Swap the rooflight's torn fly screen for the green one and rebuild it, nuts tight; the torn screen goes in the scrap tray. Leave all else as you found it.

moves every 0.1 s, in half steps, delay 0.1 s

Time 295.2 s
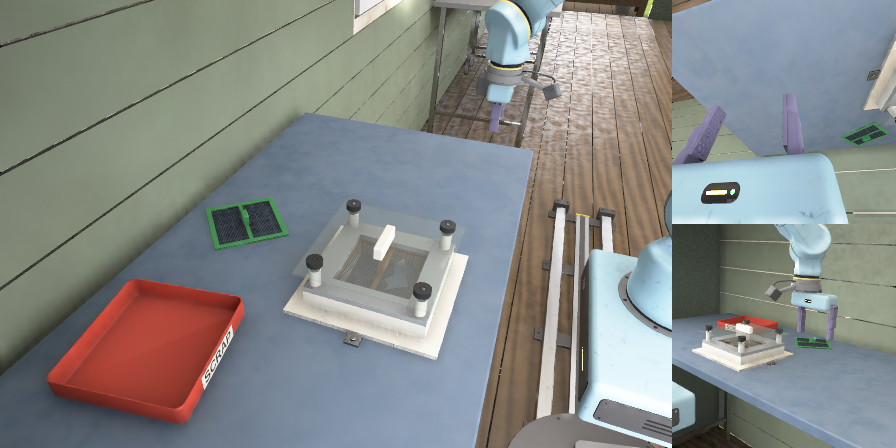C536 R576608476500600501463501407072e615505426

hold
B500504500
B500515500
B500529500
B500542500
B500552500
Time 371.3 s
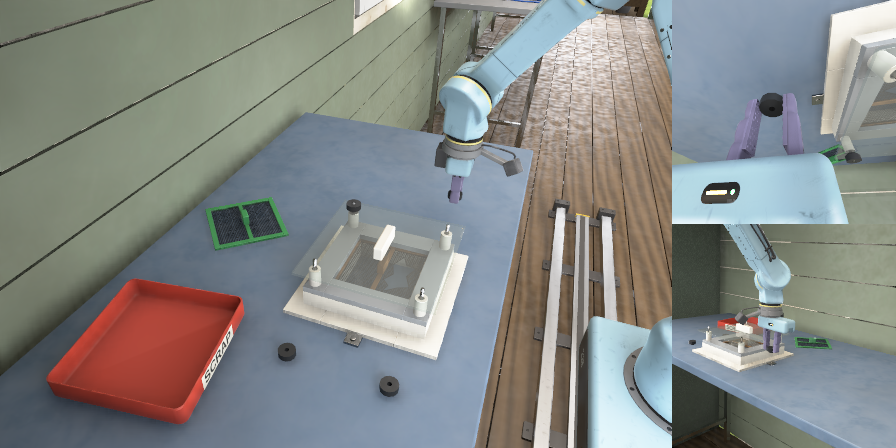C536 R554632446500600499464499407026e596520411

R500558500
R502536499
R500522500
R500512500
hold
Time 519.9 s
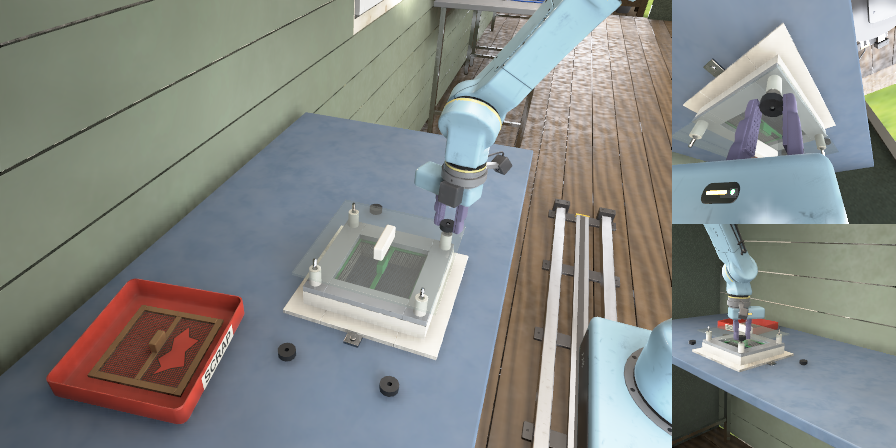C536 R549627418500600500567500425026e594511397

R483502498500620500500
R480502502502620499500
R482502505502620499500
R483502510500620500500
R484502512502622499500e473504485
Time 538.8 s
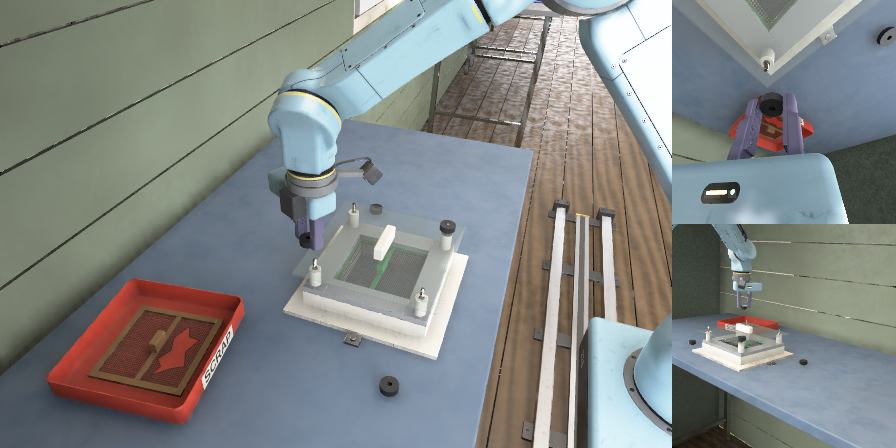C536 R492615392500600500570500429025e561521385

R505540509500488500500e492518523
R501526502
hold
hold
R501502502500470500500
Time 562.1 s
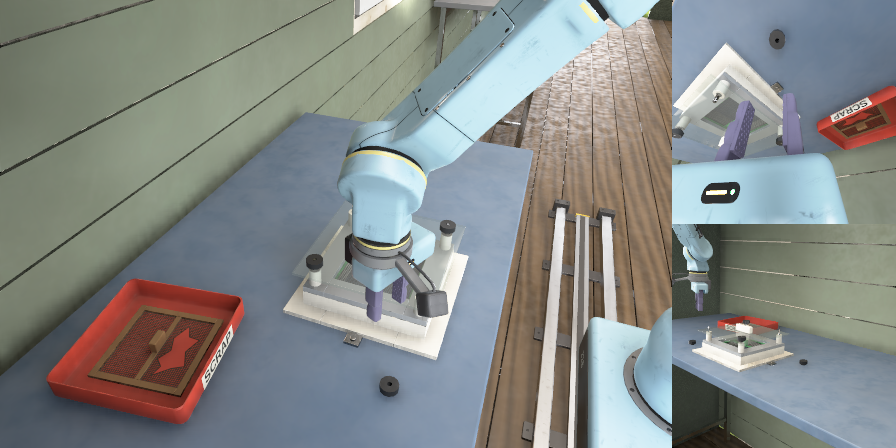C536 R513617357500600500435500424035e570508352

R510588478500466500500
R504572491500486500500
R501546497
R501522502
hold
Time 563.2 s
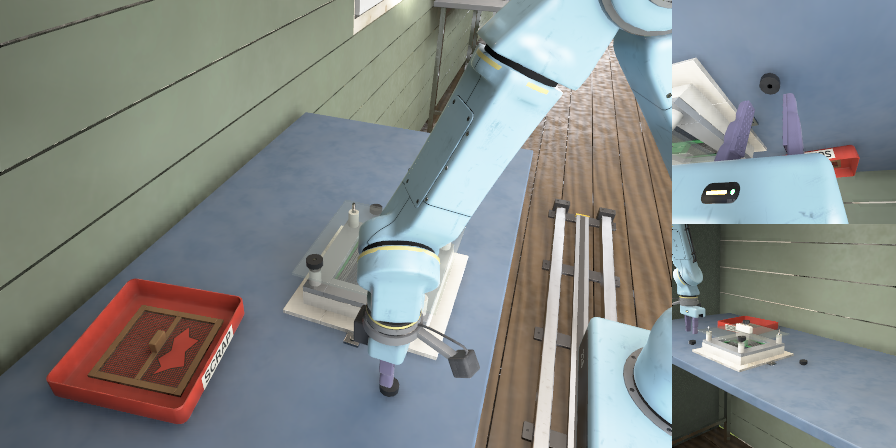C536 R516637350500600500463500407035e557516352

R500540500
R501542502
R502534503
R504520507
R503508505
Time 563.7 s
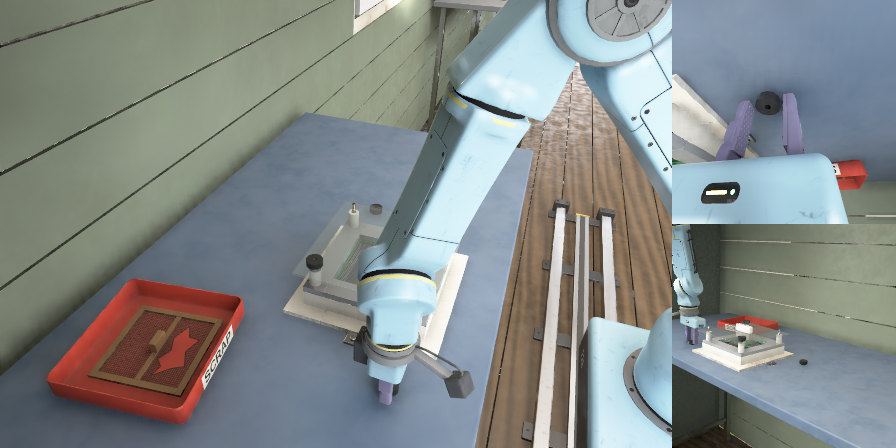C536 R516647351500600500463500407035e550521352

hold
hold
R500500500500500500465
hold
hold
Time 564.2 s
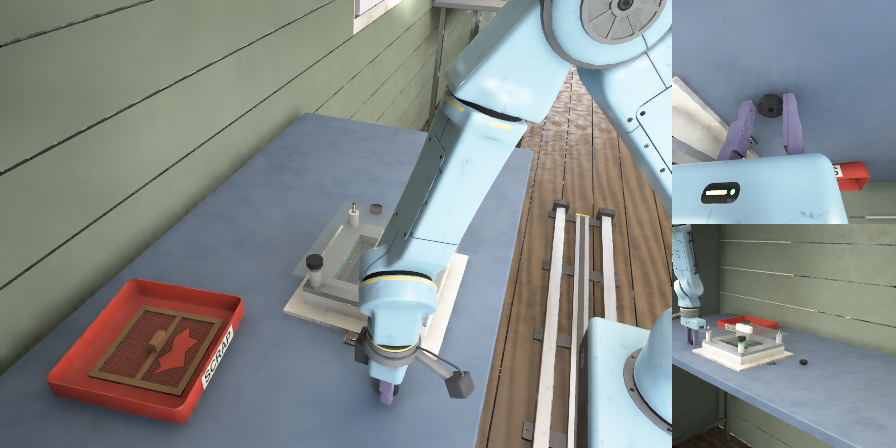C536 R516648351500600500463500407029e550522353

hold
hold
hold
hold
hold
R500484500
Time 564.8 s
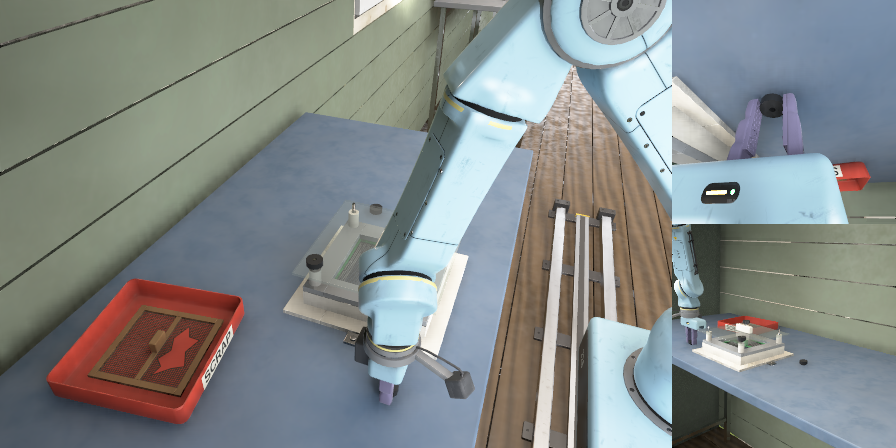C536 R516648351500600500463500407025e549522353

R500464500
R500438500
R499416503500498500500
R504400507500490500500
R509398516500476500500
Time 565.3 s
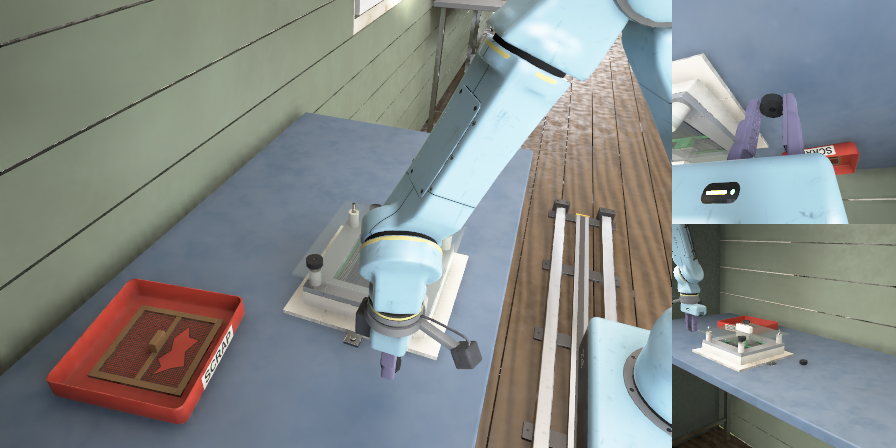C536 R516632352499600500464500407025e559514353

R520418530499454498500
R527438544499434498500
R531458554500424500500
R533478555500420500500
R533494555500418500500
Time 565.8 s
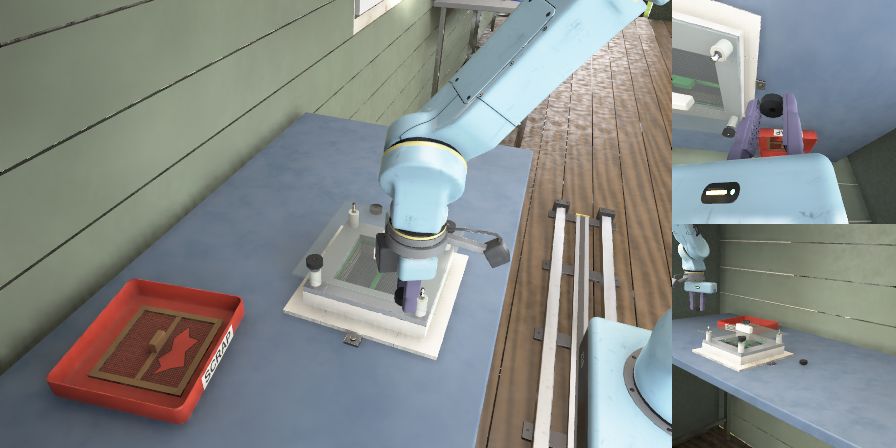C536 R523614362500600500516500401025e579505359

R533500555500416500500
R534500556500416500500
R531510551500424500500
R525530543498438501500
R517544530500456500500
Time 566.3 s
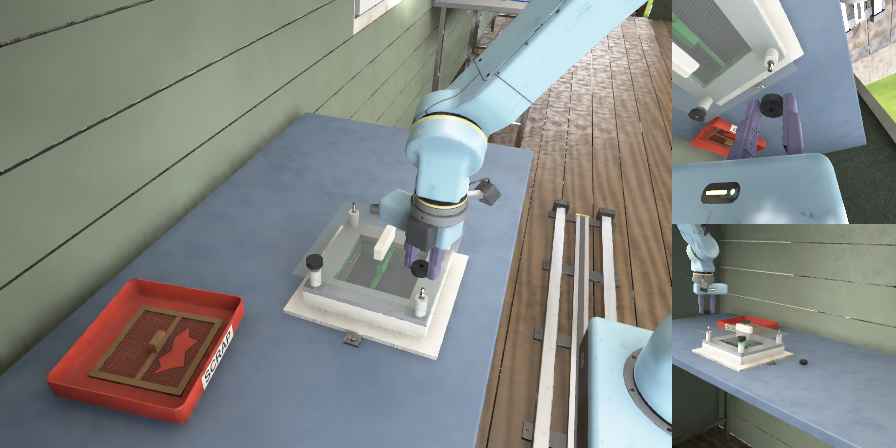C536 R531615377500600500579500438025e585503366

R508544514500480500500
R503532501500494500500
R500514500
R500502500
hold
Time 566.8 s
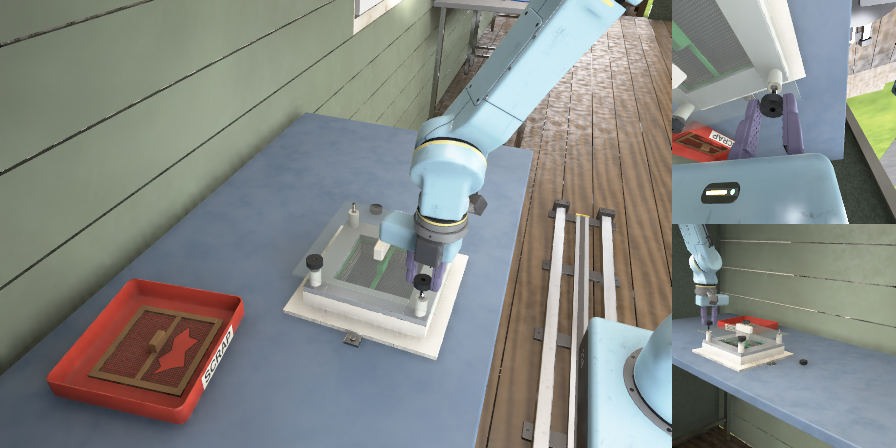C536 R533623380500600500587500450025e580506372

hold
R499502503500472500500e503504517
R501504506500442500500
R501506511500426500500
R502504508500422500500
R499504507498422501500
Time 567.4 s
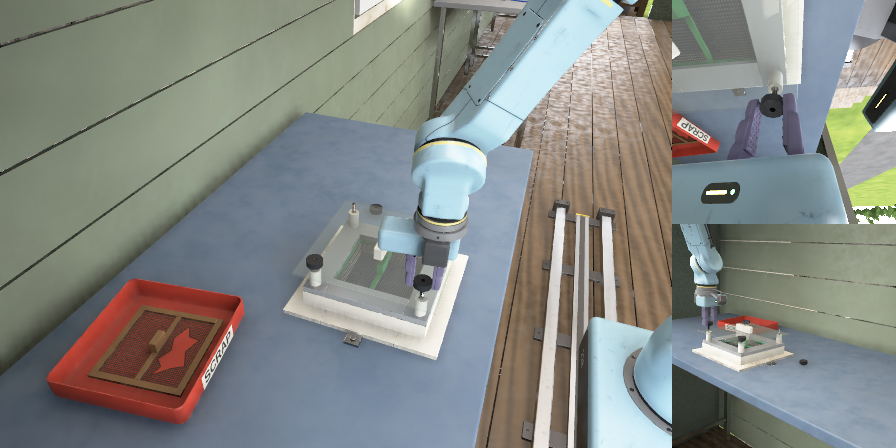C536 R533624381500600500599500484025e581507376

R498504508498422501500
R496504509500424500500
R497504506500432500500
R498502504500458500500
hold
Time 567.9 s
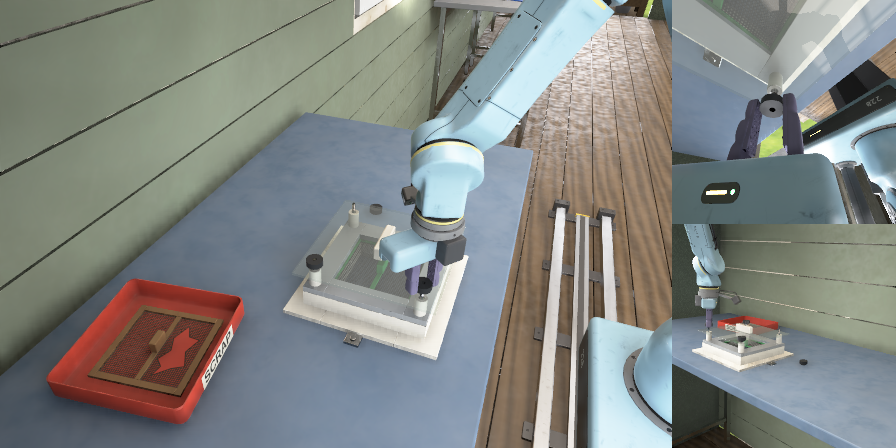C536 R532625383500600500585500552025e582509383

R500500500500498500500
hold
hold
R500504500
R500508500
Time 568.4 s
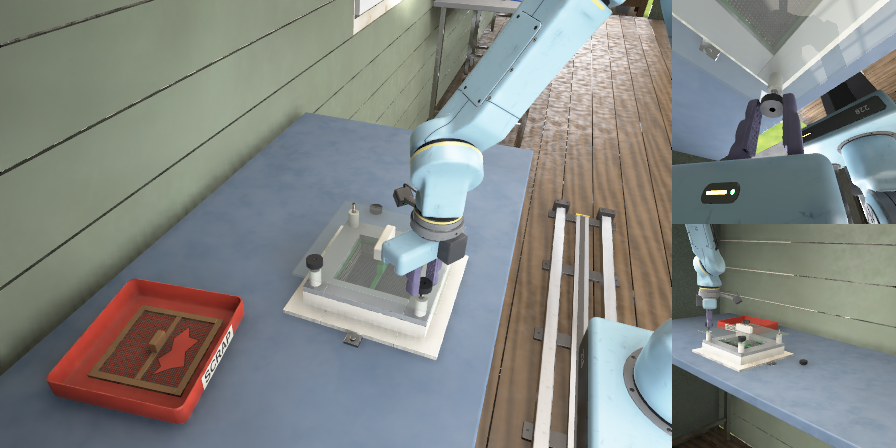C536 R532625383500600500582500558025e582509384

R500510500
R501508497500508500500
R502504495500548500500
R504502491500592500500
R502502487500612500500
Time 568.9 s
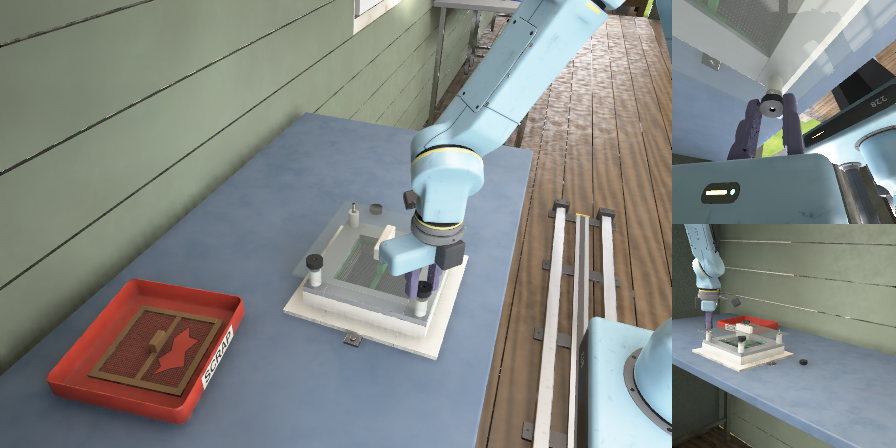C536 R533627382500600500593500536025e581510383

R499502487500616500500
R497502486502616499500
R493502488500618500500
R491502489500618500500
R488502491500618500500
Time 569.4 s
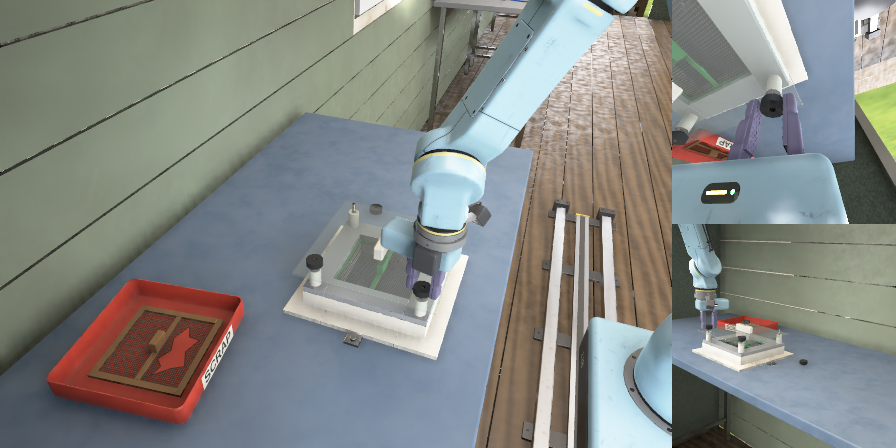C536 R533627379500600500576500435025e578508373

R487502494500616500500
R485502495500618500500
R484502500500616500500
R485502502499618498500
R484502504499618498500
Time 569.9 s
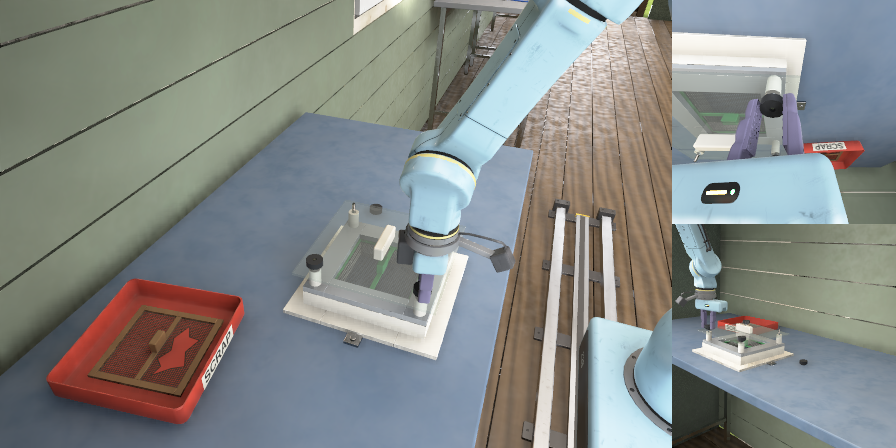C536 R530627378500600500477500403025e573508365

R486502508502618499500
R487502510502618499500
R491502512500616500500
R494502513500618500500
R496502514501616497500
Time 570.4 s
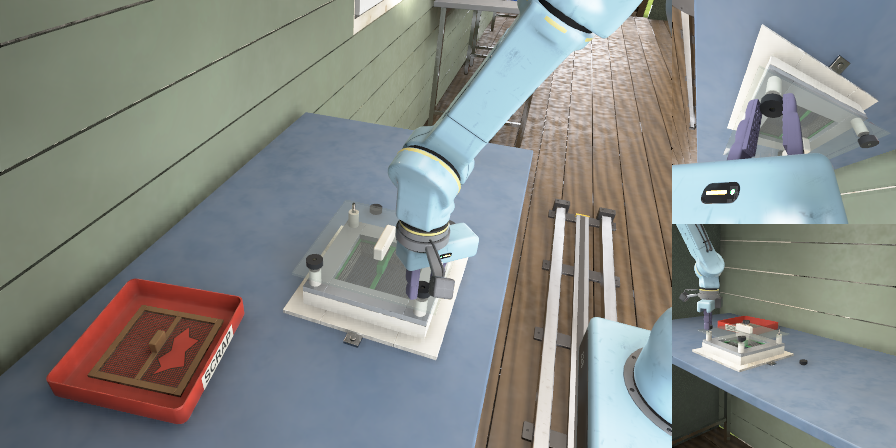C536 R527627380499600500403499475025e569509357

R499502514499618498500
R501500513499616498500
R504500511499618498500
R506500510499618498500
R508500507499616498500
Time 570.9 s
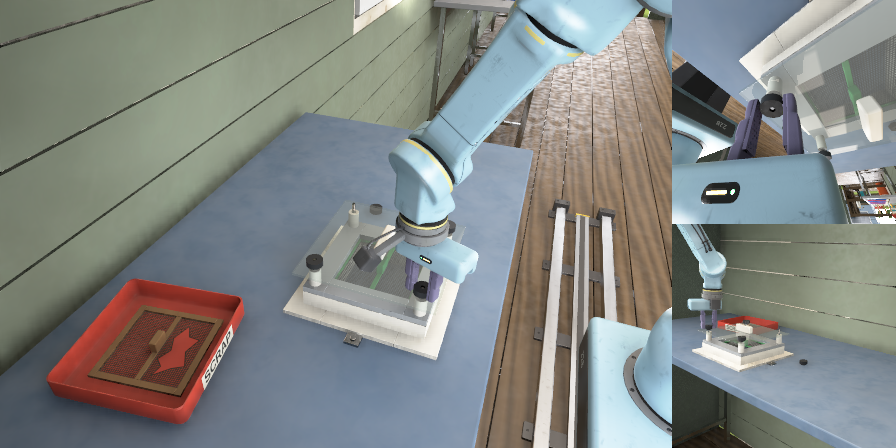C536 R528627383499600500434500575025e564511350

R510500506499608498510
R506500506499568498500
R502500508499516498500
R496500505500454500500
R489500497500406500500
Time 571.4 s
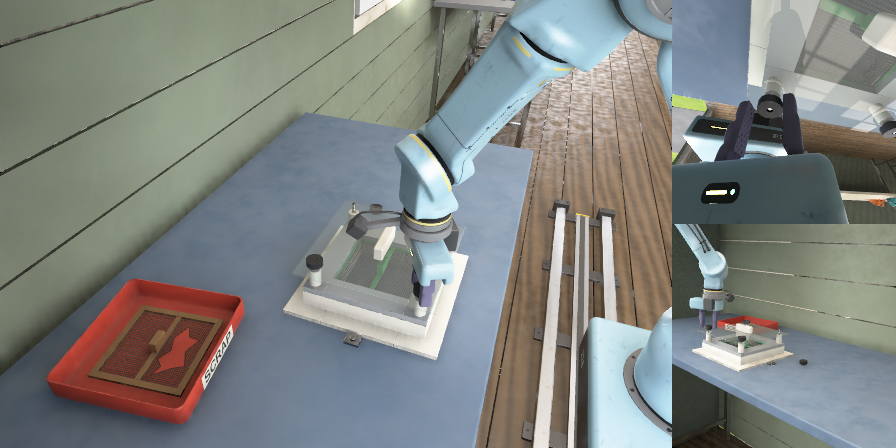C536 R529627385500600500485500599035e561513343

R486500492500384500500
R485500490500382500500
R489498488498382501500
R494500485498382501500
R497500483500380500500
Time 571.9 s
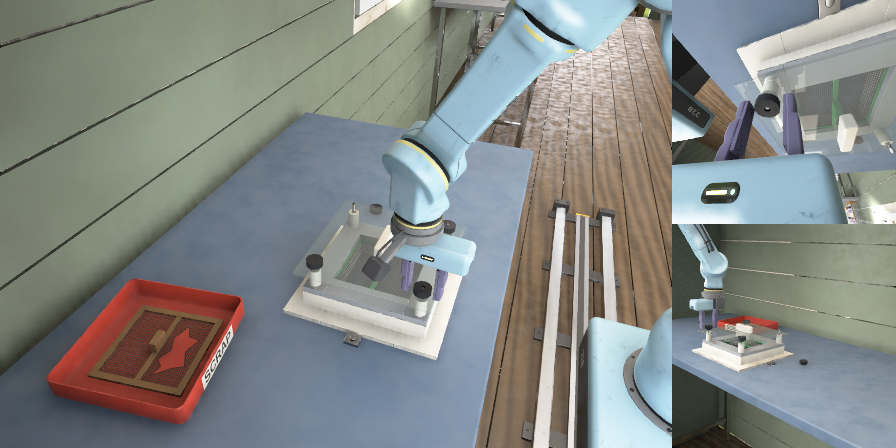C536 R526627383500600500406500534035e565511352

R501500481500382500500
R505500484500384500500
R508500486498384501500
R511500487498384501500
R513500490501384502500
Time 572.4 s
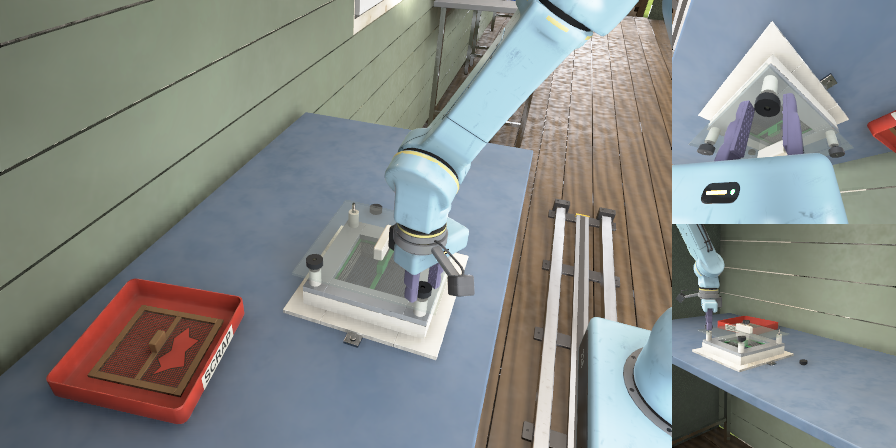C536 R527627378500600500428500431035e569509359

R515500494500382500500
R516498496500382500500
R518500499498382501500
R518500504498382501500
R515500510500382500500
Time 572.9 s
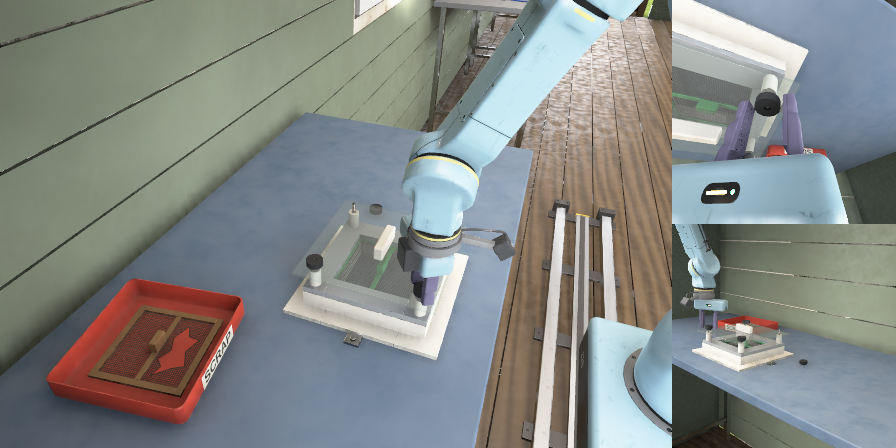C536 R531627377500600500530500405035e574507367

R513500511500382500500
R511500512500382500500
R509500516498384501500
R504500516498384501500
R500500516500392500465
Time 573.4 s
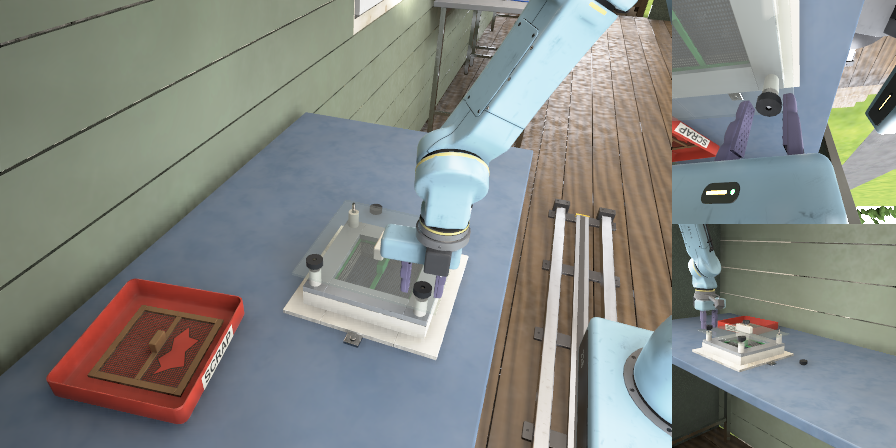C536 R534627380500600500599500484035e579508376

R496500509500430500500
R492500502
hold
hold
hold
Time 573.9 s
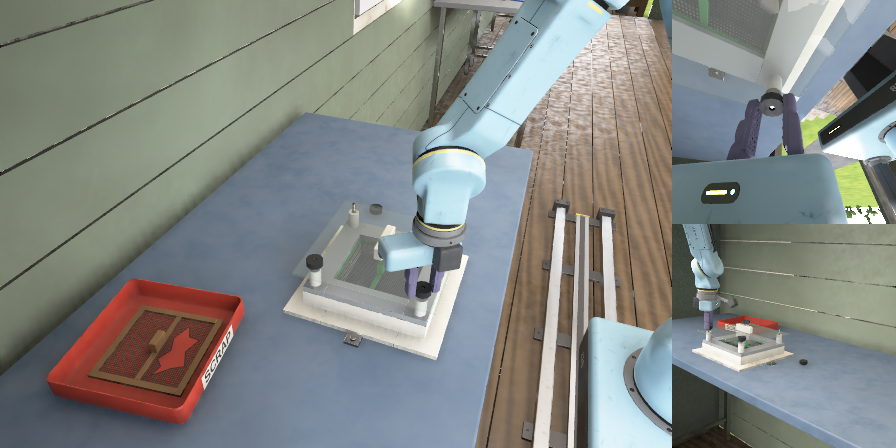C536 R533627382500600500597500526025e580509381

R500500500500500500500
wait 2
R499500494500550500500
R499500489500600500500
R497500486500618500500
R493500488500618500500
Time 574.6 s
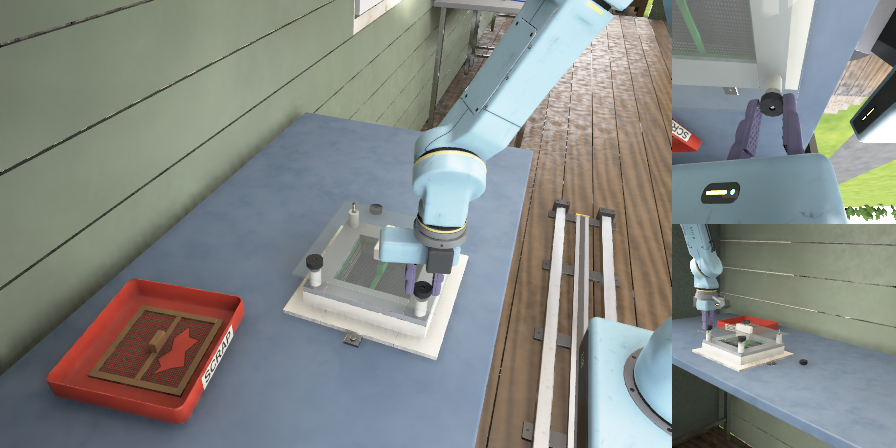C536 R533627380500600500598500480025e579508378

R491500489500618500500
R488500491502618499500
R487500494502618499500
R485500497500618500500
R484500500500618500500
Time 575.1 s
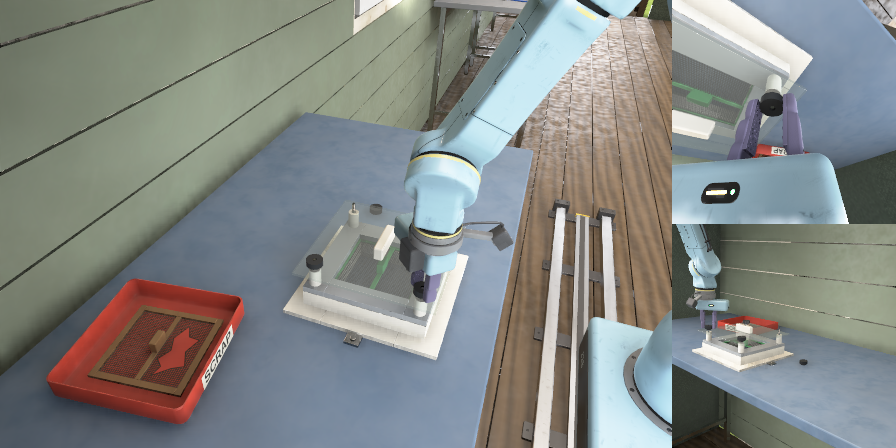C536 R531627378500600500525500403025e575507368

R485500502500618500500
R484500504500620500500
R486500508502618499500
R488500511502618499500
R491502512501618497500
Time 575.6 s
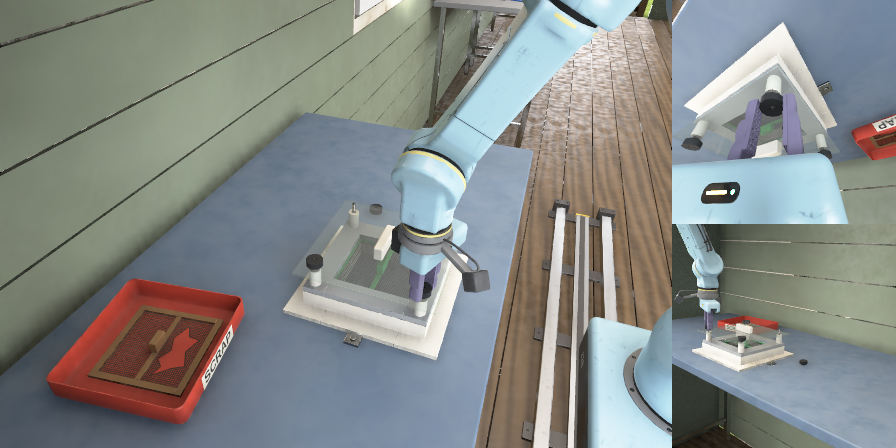C536 R528627379500600500425500434025e571508361

R494502513501618497500
R496502514502620499500
R499502514502620499500
R502502512501618497500
R506502510501616497500e478510462
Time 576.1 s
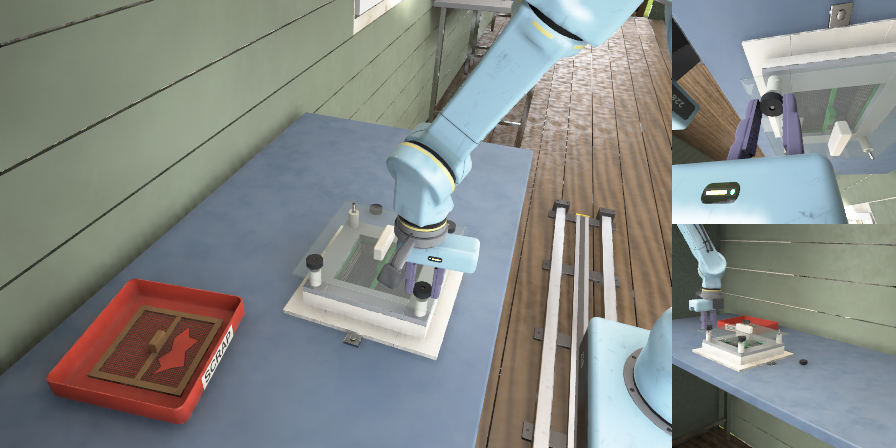C536 R527627382500600500408500539025e566510353

R508502509499616498500e479512459
R508502507499618498500e480514461
R509502504499610498510e481512462
R506500506500568500500e485508478
R499502507499516498500e493504499
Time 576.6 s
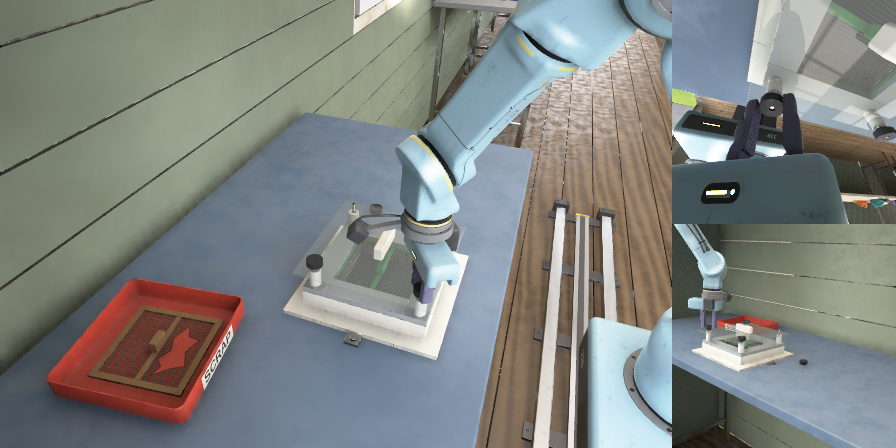C536 R529627384499600500487500599030e562513343

R496502505499454498500
R487500498500406500500
R486498492501386502500
R487500489500382500500
R489500488500382500500
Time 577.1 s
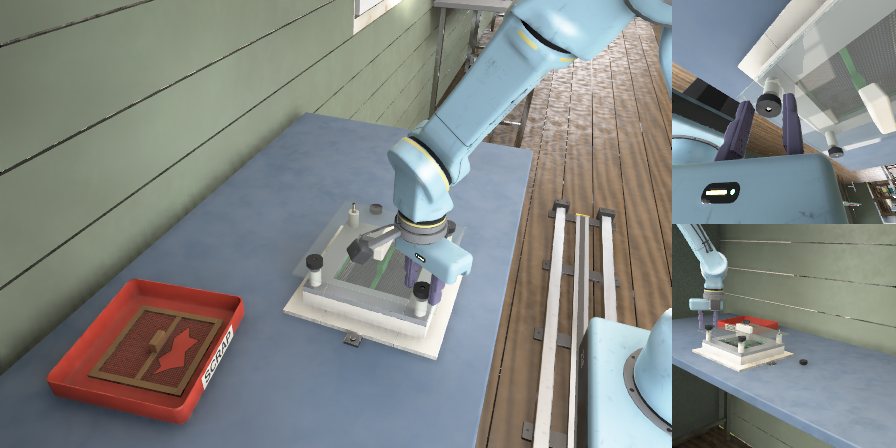C536 R527627384500600500430500571035e563512348

R492500486498382501500
R497500483498382501500
R502500483500382500500
R505500484500382500500
R507500484500384500500
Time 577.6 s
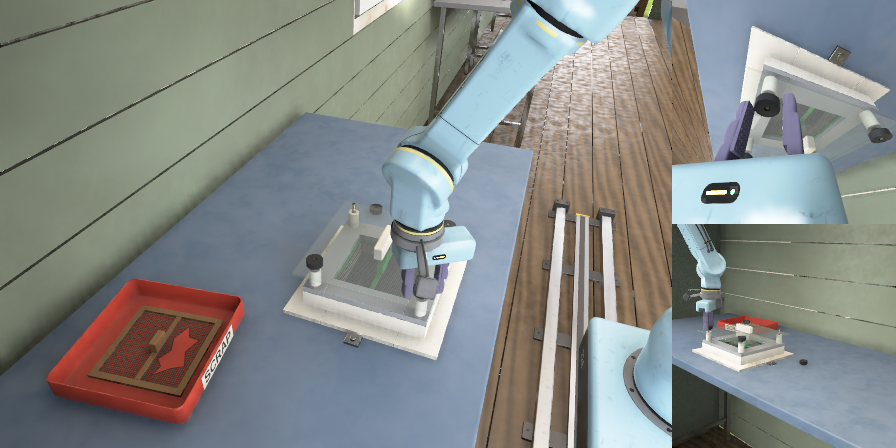C536 R526627380500600500405500468035e567510356

R511498487500384500500
R515498489498382501500
R515500494498382501500
R517500497500384500500
R518500499500384500500
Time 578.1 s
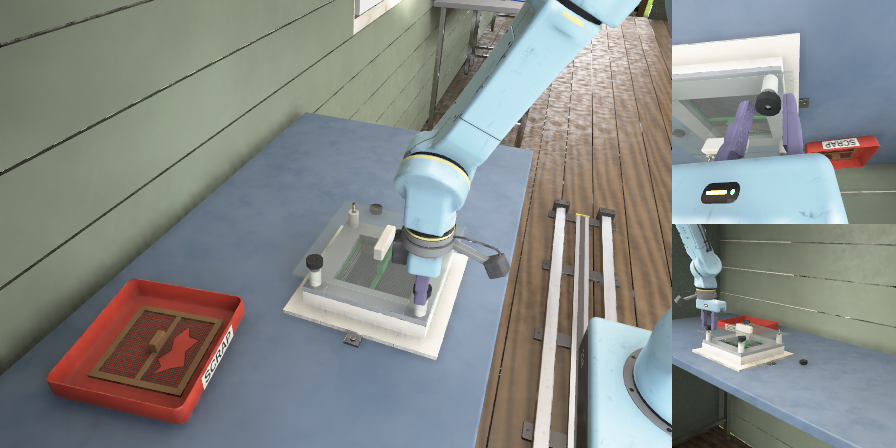C536 R529627377500600500486500401035e572508363

R518500504498382501500
R514500508498382501500
R513500511500382500500
R512500514500382500500
R509500516498382501500
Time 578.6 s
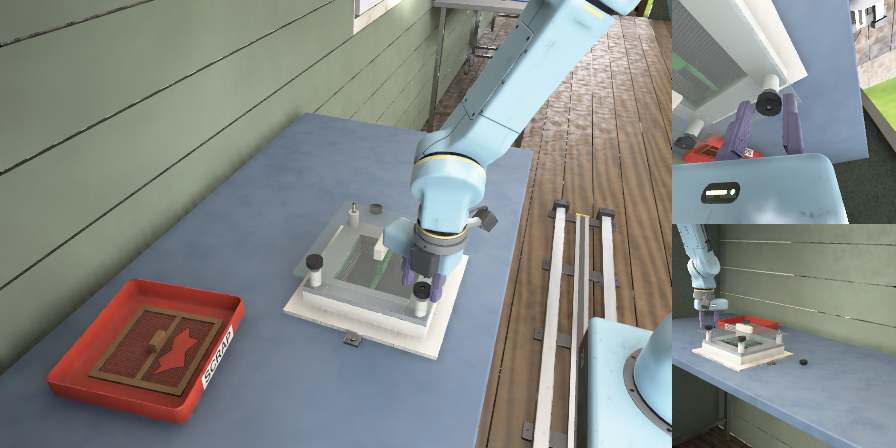C536 R533627379500600500583500444035e577507372

R503500517498382501500
R500500516500390500465
R496500509500432500500
R492502502
R497500499
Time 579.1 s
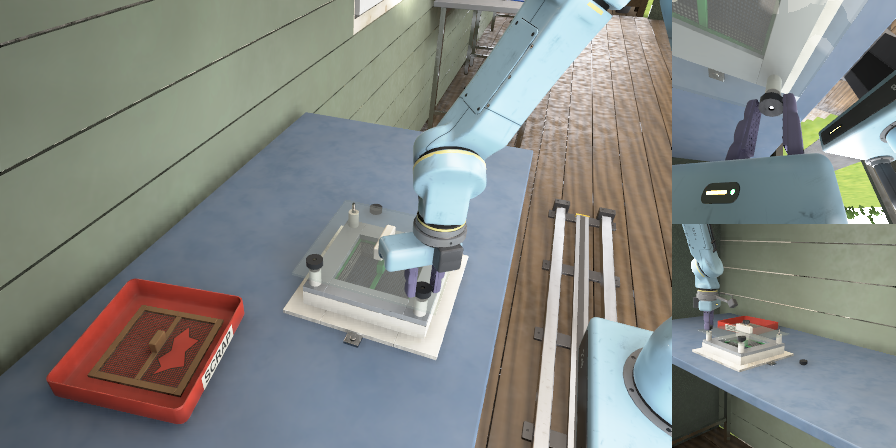C536 R533627382500600500596500526026e580509381

R499500498500500500500
hold
hold
R499500494500550500500
R500500488500600500500
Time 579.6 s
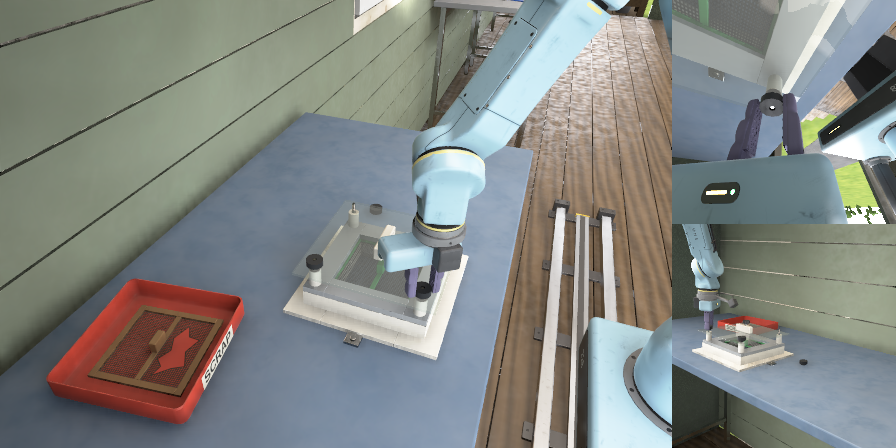C536 R533627382500600500598500522025e580509381

R497502486500618500500
R493502488500618500500
R491502489500620500500
R488502491500620500500
R486502492502620499500
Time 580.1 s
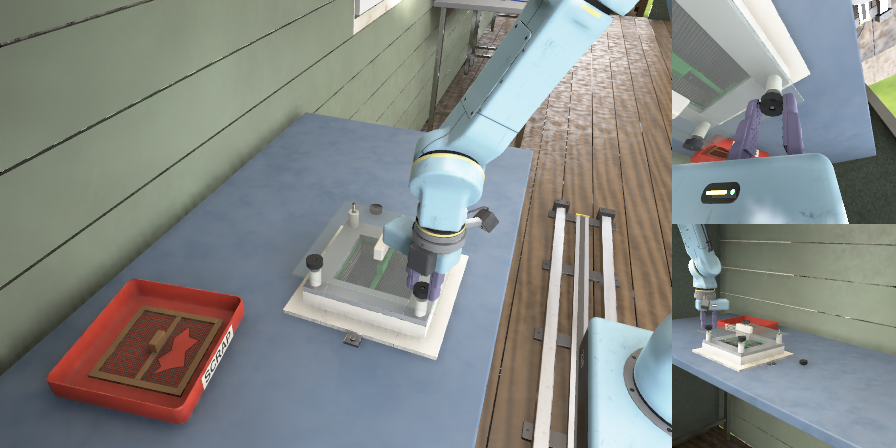C536 R532627379500600500564500424025e577508372

R484502495502618499500
R484502500500618500500
R483502503500620500500
R484502504500618500500
R486502508502618499500
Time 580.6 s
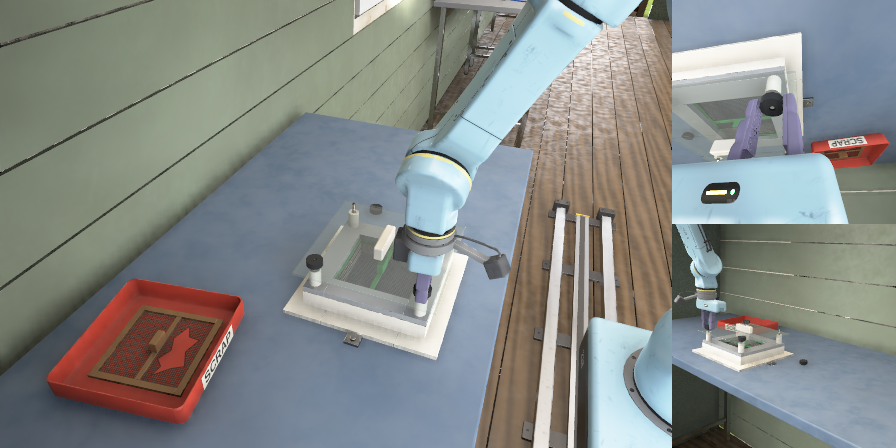C536 R529627378500600500461500408025e572508364

R487502510502620499500
R491502512502620499500
R494502513500620500500
R496502514502618499500
R499502514501620497500
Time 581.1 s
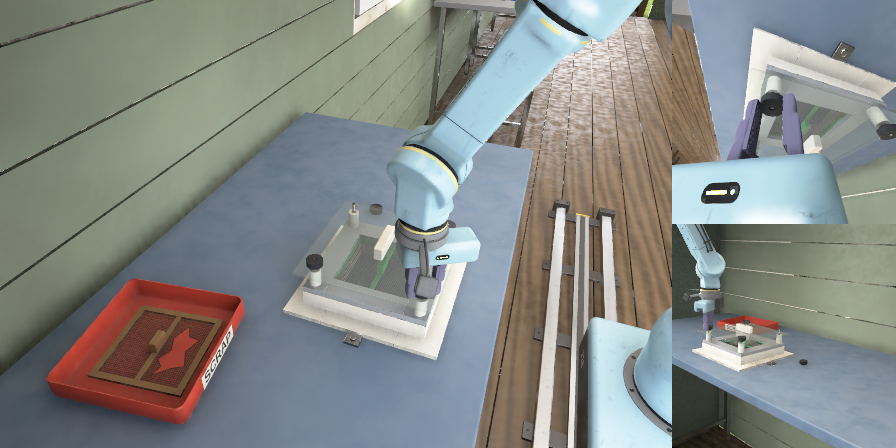C536 R527627381500600500400500494025e568509356

R502502512499620498500
R506502510499618498500
R508502509499620498500
R510502506499620498500
R510502506499610498510
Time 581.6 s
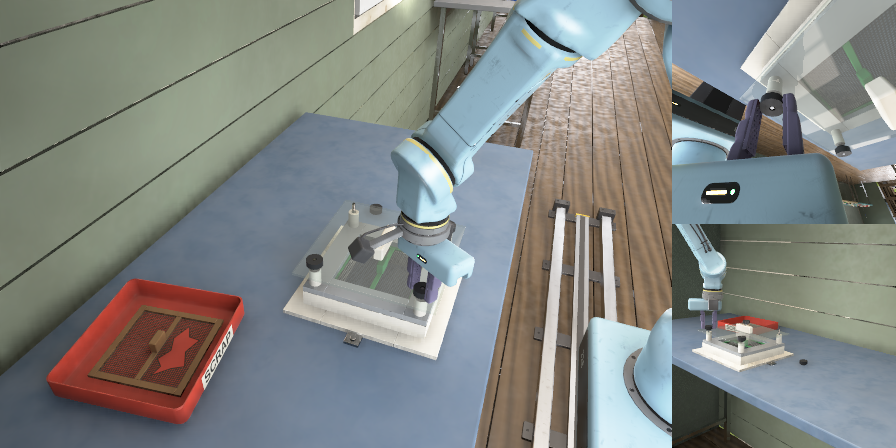C536 R529627384499600500452500587025e564511348

R506502506499568498500
R499502507499516498500
R493500504500454500500
R487500498500406500500
R487498494500386500500
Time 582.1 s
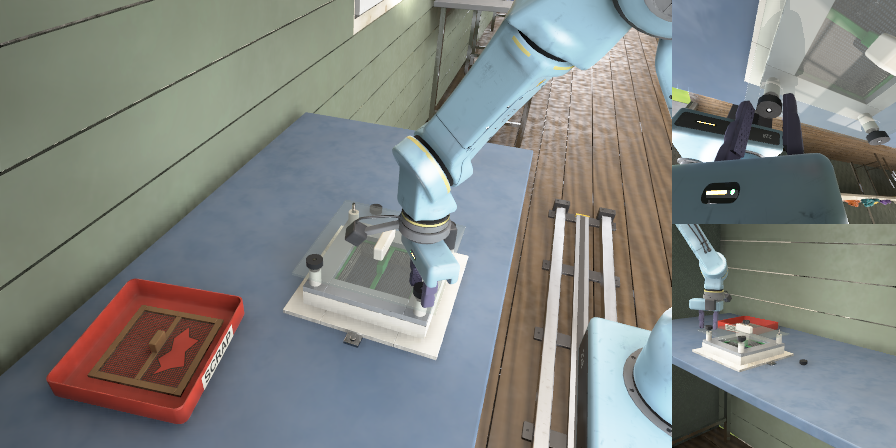C536 R528627385500600500466500594035e561513345

R488500491500382500500
R490500487498382501500
R491500484498382501500
R496500484500384500500
R502500483500384500500
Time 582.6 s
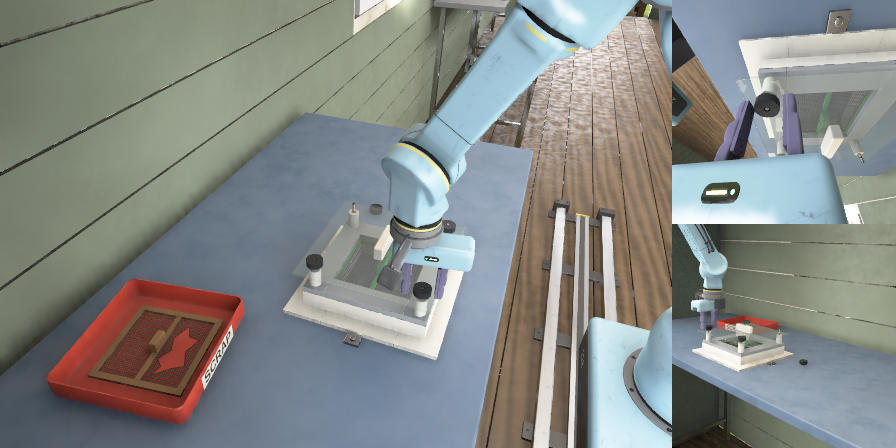C536 R526627382500600500401500512035e565511354

R505500484500382500500
R507500484500380500500
R511500487498382501500
R515498489498382501500
R517500493500384500500
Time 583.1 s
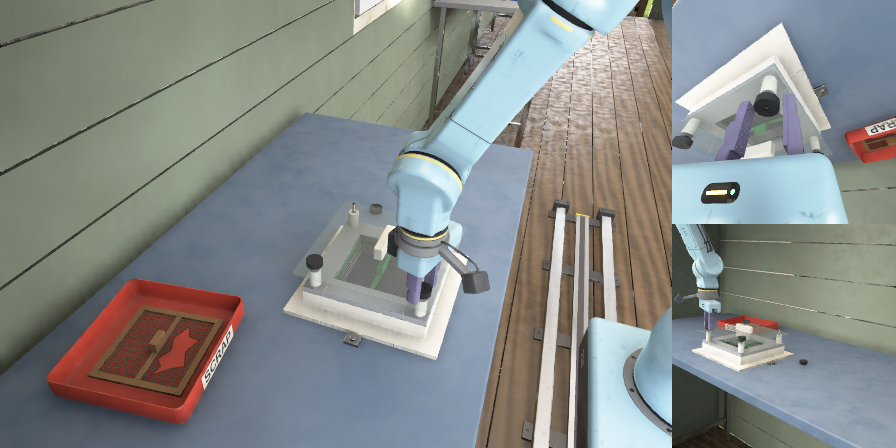C536 R528627378500600500446500416035e570509361

R516500496500384500500
R517500502498382501500
R516500505498382501500
R516500507500382500500
R515500510500382500500
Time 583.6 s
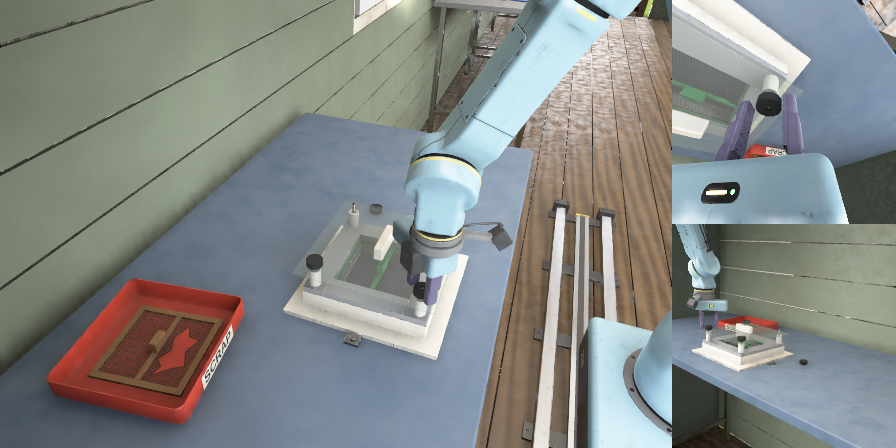C536 R532627377500600500551500414035e575508369

R512500514498384501500
R507500517498382501500
R503500517498382501500
R500500516500392500465
R496500509500432500500
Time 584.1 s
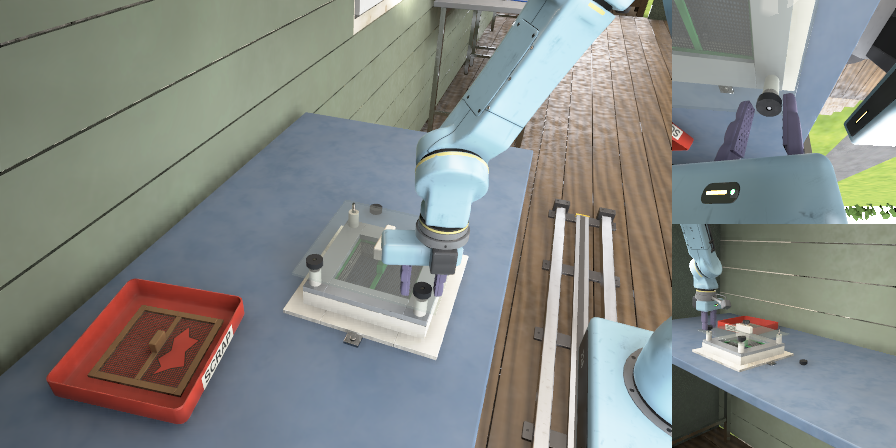C536 R534627381500600500600500506035e580508378

R492500502500476500500
R496500498
R499500498
hold
hold
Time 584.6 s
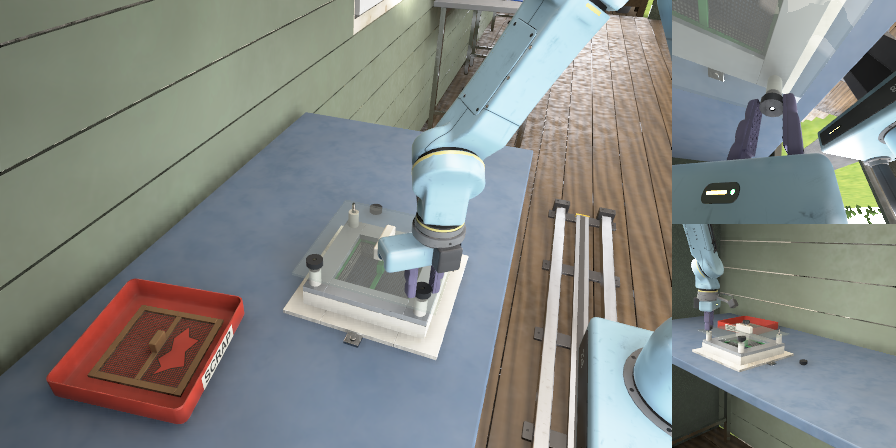C536 R533627382500600500596500526025e580509381

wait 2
R501500493500550500500
R500500488500600500500
R497500486500618500500
R494500485500618500500
R490500487500620500500
